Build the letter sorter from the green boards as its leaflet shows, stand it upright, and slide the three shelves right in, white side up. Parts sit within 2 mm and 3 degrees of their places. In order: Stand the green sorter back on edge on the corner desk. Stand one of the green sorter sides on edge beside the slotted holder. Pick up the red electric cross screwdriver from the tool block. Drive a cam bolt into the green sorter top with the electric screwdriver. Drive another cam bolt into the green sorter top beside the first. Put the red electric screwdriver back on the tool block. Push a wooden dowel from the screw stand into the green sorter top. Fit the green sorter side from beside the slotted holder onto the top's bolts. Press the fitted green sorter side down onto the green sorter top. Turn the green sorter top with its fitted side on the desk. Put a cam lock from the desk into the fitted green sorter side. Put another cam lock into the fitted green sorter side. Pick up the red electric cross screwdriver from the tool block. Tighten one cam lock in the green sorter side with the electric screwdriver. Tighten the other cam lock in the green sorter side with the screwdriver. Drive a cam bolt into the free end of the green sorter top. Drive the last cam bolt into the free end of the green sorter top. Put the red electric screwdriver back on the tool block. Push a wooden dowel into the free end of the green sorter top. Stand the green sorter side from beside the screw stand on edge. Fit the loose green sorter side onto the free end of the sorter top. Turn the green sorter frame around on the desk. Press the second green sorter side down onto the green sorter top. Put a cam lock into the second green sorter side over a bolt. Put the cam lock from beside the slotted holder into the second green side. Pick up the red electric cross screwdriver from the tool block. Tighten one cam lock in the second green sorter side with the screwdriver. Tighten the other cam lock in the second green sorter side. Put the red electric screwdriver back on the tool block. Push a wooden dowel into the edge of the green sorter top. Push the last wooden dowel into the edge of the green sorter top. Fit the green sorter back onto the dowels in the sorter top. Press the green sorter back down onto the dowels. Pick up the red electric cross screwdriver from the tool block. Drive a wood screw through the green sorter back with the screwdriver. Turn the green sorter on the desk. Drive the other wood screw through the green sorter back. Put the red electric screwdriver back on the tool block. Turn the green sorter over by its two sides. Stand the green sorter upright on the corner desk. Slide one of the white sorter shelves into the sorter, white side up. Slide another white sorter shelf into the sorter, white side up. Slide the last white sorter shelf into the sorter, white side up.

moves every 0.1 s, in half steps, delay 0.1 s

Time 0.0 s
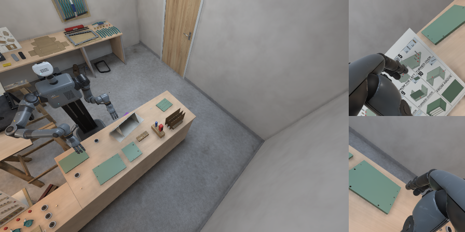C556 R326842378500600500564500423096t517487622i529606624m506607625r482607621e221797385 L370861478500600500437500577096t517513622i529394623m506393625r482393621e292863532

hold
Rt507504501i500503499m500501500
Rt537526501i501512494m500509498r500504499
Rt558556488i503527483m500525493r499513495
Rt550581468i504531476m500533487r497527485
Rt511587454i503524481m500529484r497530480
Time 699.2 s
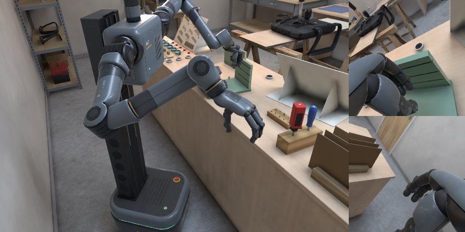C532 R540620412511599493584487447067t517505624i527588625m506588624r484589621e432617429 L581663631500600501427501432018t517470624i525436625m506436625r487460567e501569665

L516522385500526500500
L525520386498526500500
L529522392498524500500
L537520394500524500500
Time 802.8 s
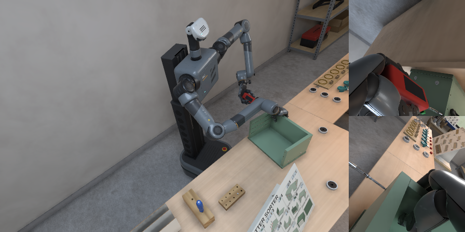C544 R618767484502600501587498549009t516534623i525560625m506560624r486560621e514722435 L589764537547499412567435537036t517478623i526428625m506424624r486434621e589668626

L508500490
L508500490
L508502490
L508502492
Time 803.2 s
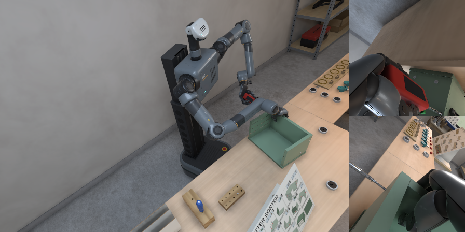C544 R618767484502600501587498549009t516534623i525560625m506560624r486560621e514722435 L590764535547499412567435537036t517478623i526428625m506424624r486434621e591669625

L508500492
L510500490
L510502490
L508502490
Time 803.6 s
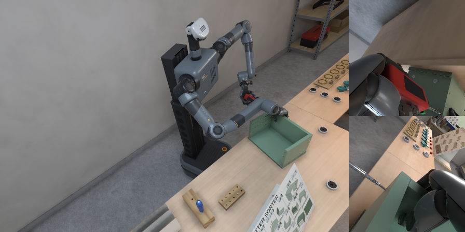C544 R618767484502600501587498549009t516534623i525560625m506560624r486560621e514722435 L591764533547499412567435537036t517478623i526428625m506424624r486434621e591670624

L508500490
L504500500
hold
hold
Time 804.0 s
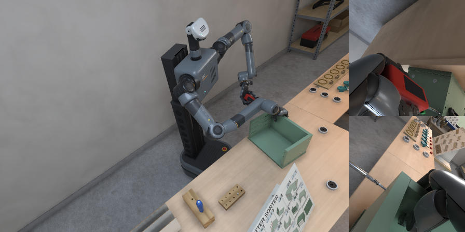C544 R618767484502600501587498549009t516534623i525560625m506560624r486560621e514722435 L591764533547499412567435537036t517478623i526428625m506424624r486434621e591670624

hold
hold
hold
L504500496
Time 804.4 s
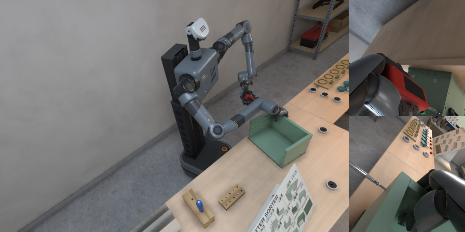C544 R618767484502600501587498549009t516534623i525560625m506560624r486560621e514722435 L591764533547499412567435537036t517478623i526428625m506424624r486434621e591670624

L508500492
L510500488
L512500482
L516500478
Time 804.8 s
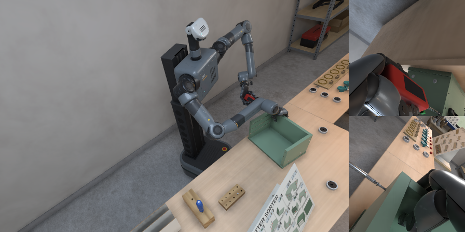C544 R618767484502600500587498549009t516534623i525560625m506560624r486560621e514722435 L591765533547499412567435537036t517478623i526428625m506424624r486434621e592670624

L518498474
L518498474t505454479i497531489m500517496
R494530502 L518496472
L518496472
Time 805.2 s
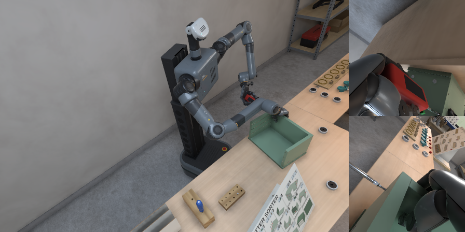C544 R618767483503600500587498549009t516534623i525560625m506560624r486560621e515722435 L592765532548500412567436537036t517478623i526428625m506424624r486434621e592671623

R492532504 L516496472
L516496470
R492532506 L518496470
L518494470
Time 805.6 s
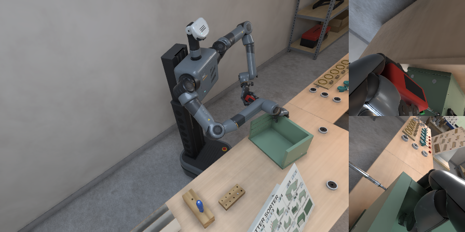C544 R619767483503600500587498549009t515534623i525560625m506560624r486561621e514722435 L593765531548499412567436537036t517478623i526427625m506424625r486434621e593671623

L518494470
R492532510
L520494470
hold
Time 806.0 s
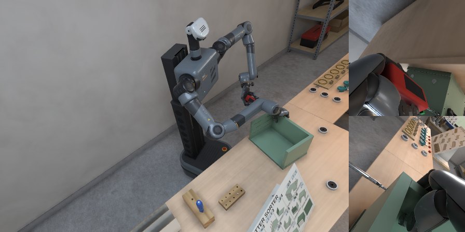C544 R619767482503600500588498548009t515534623i525560625m506560624r486561621e514722435 L593765530548500412567436537036t517478623i526427625m506424625r486434621e593671622

L520496470
L520496468
hold
R490534512 L518494468
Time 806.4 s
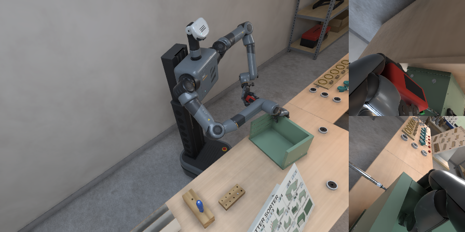C544 R619767482503600499588498548009t515534623i525560625m506560624r486561621e514722435 L593765529548499412567436537036t517478623i526427625m506424625r486434621e594671622

L520494468
hold
hold
L520494468
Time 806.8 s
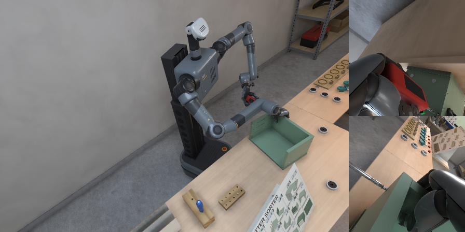C544 R619767482503600499588498548009t515534623i525560625m506560624r486561621e514722435 L593765529548499412568436537036t517478623i526427625m506424624r486434621e594672622

L520494468
L520494468
hold
L520494468
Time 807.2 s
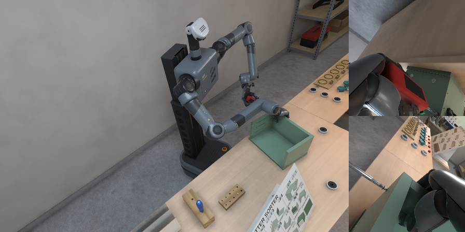C544 R619767482503600499588498548009t515534623i525560625m506560624r486561621e514722435 L594765529548499412568436537036t517478623i526427625m506424624r486434621e594672621

hold
L520494468
hold
L522494468
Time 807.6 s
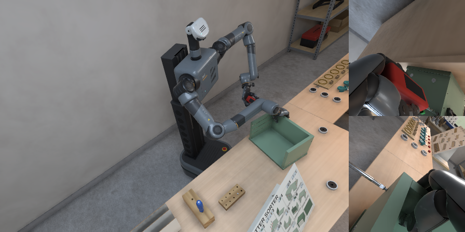C544 R619767482503600499588498548009t514534623i525560625m506560624r486561621e514722435 L594765528548499412568436537036t518478623i526427625m506424624r486434621e594672621

hold
hold
L520494468
hold
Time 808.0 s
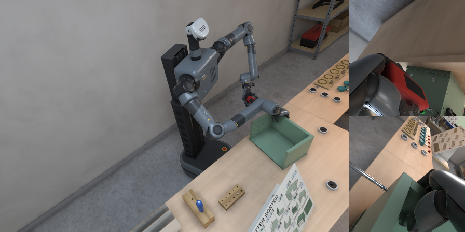C544 R619767482503600499588498548009t514534623i525560625m506560624r486561621e514722435 L594765528548500412568436537036t518478623i526427625m506424624r486434621e594672621

L520494468
hold
L520494468
hold
